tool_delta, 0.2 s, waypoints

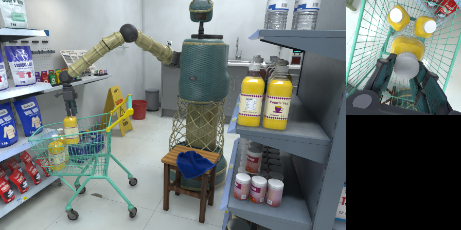R -648 471 1541, 7 100 1, -14 0 99, 40. Base. Camera 1195, 1 29 96, 100 -2 0

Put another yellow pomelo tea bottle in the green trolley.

R506501590500505500491 B500500500
